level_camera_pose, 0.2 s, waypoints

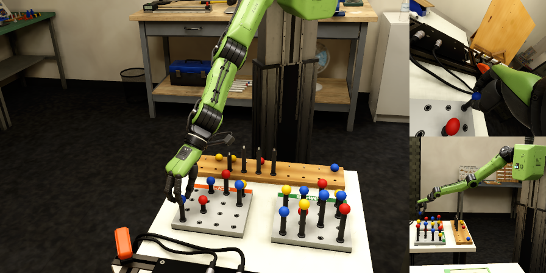R -89 642 870, -10 99 -12, -64 -15 -75, 20, tips 16 29 124, 24 63 125, 5 66 125, -10 43 55. Camera 742, -2 47 88, 100 5 0
R478660468490599488436485425020t500500500i500500500m500500500r500500500

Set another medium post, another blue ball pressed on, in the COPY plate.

R478661467490599488436485425031t500493500i500508500m500506500r500499503
